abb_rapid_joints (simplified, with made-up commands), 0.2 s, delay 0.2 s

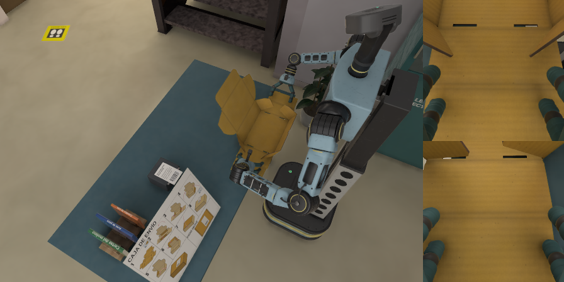R joints -10 45 -12 93 89 -72 -4, 345 -230 808, -2 71 -71, 100 3 0, 100, tips 18 -58 131, 19 59 131, -19 59 131, -19 -59 131. L joints -18 49 -8 99 92 -67 -3, 323 239 813, 2 -71 -71, -100 -2 0, 99, tips 18 58 131, 19 -57 131, -19 -58 131, -19 56 132. Torso joints 777. Base. Camera 108 932 2121, 29 -46 -84, -88 -48 -4
T_ROB_R: MoveAbsJ [-9.7,45.1,-12.4,93.5,89.3,-71.8,-4.4], v10, fine, tool0;
T_ROB_R: g_MoveTo 100.0;
T_ROB_R: Set_thumb [18.4,-57.6,130.8];
T_ROB_R: Set_index [18.6,58.6,130.6];
T_ROB_R: Set_middle [-18.6,58.6,130.6];
T_ROB_R: Set_ring [-18.6,-59.3,130.7];
T_ROB_L: MoveAbsJ [-18.3,48.6,-8.4,99.3,91.6,-67.3,-3.1], v10, fine, tool0;
T_ROB_L: g_MoveTo 98.7;
T_ROB_L: Set_thumb [18.1,57.5,131.3];
T_ROB_L: Set_index [18.6,-57.4,131.4];
T_ROB_L: Set_middle [-18.6,-57.7,131.1];
T_ROB_L: Set_ring [-18.6,55.7,132.1];
Set_torso [777.0];
Set_base [0.0,0.0,0.0];

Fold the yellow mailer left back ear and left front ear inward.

T_ROB_R: MoveAbsJ [-9.5,44.7,-12.7,92.9,89.0,-71.6,-4.6], v20, fine, tool0;
T_ROB_R: g_MoveTo 99.9;
T_ROB_R: Set_thumb [18.3,-57.7,130.8];
T_ROB_R: Set_index [18.6,58.0,130.3];
T_ROB_R: Set_middle [-18.6,58.4,131.3];
T_ROB_R: Set_ring [-18.6,-54.0,132.4];
T_ROB_L: MoveAbsJ [-14.3,46.4,-16.7,107.7,77.6,-64.0,12.4], v200, fine, tool0;
T_ROB_L: g_MoveTo 99.3;
T_ROB_L: Set_thumb [18.1,57.8,131.2];
T_ROB_L: Set_index [18.6,-57.8,131.3];
T_ROB_L: Set_middle [-18.6,-58.1,131.5];
T_ROB_L: Set_ring [-18.6,57.4,131.5];
